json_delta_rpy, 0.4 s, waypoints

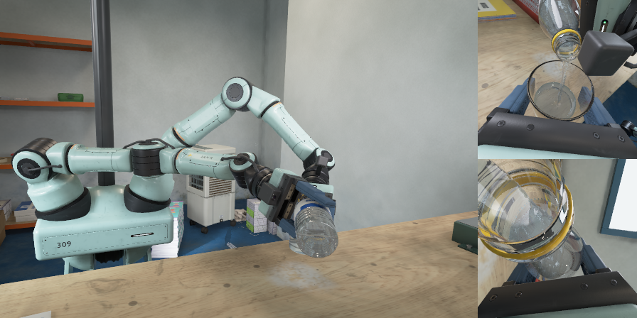R 555 328 118, 96 18 -23, 17 29 94, 65. L 431 395 51, 63 -58 -51, -67 -74 2, 82. Camera 999 -12 313, -91 39 -16, 39 92 3

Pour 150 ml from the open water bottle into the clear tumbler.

{"right": {"position": {"x": -1.0, "y": -0.1, "z": 2.8}, "rotation": {"roll": -0.4, "pitch": -1.0, "yaw": 0.0}, "grip": 0.61}, "left": {"position": {"x": -0.1, "y": -0.1, "z": 0.3}, "rotation": {"roll": -0.1, "pitch": 0.1, "yaw": 0.0}, "grip": 0.78}}
